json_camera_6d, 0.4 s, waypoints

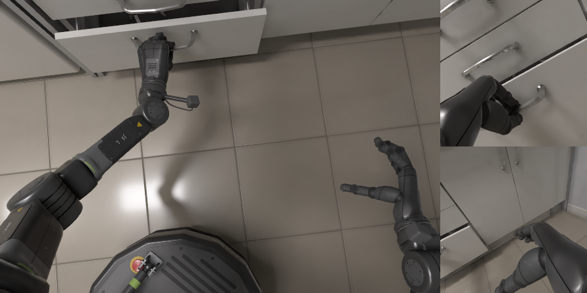R 290 38 712, -60 -40 69, 63 -77 10, 96, tips 15 -12 123, 21 106 124, 4 106 125, -13 107 122, -28 104 102. L -134 -267 932, 13 -54 83, 10 84 54, 1, tips 14 -32 125, 23 -48 125, 4 -49 122, -12 -48 122, -27 -53 109. Camera 1256, -1 -12 -99
{"right": {"position": [0.290, 0.038, 0.712], "rotation": [-0.493, -0.494, -0.716, 0.628, -0.772, 0.100], "gripper": 0.096, "thumb": [0.015, -0.012, 0.123], "index": [0.021, 0.106, 0.124], "middle": [0.004, 0.106, 0.125], "ring": [-0.013, 0.107, 0.122], "little": [-0.028, 0.104, 0.102]}, "left": {"position": [-0.134, -0.267, 0.932], "rotation": [0.986, -0.011, -0.165, 0.099, 0.839, 0.535], "gripper": 0.001, "thumb": [0.014, -0.032, 0.125], "index": [0.023, -0.048, 0.125], "middle": [0.004, -0.049, 0.122], "ring": [-0.012, -0.048, 0.122], "little": [-0.027, -0.053, 0.109]}}

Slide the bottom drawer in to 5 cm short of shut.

{"right": {"position": [0.290, 0.038, 0.712], "rotation": [-0.493, -0.493, -0.717, 0.628, -0.772, 0.099], "gripper": 0.096, "thumb": [0.015, -0.012, 0.123], "index": [0.021, 0.106, 0.124], "middle": [0.004, 0.106, 0.125], "ring": [-0.013, 0.107, 0.122], "little": [-0.028, 0.104, 0.102]}, "left": {"position": [-0.135, -0.251, 0.920], "rotation": [0.985, -0.010, -0.170, 0.099, 0.848, 0.520], "gripper": 0.028, "thumb": [0.015, -0.019, 0.124], "index": [0.022, -0.074, 0.123], "middle": [0.004, -0.064, 0.124], "ring": [-0.012, -0.066, 0.122], "little": [-0.028, -0.067, 0.109]}}
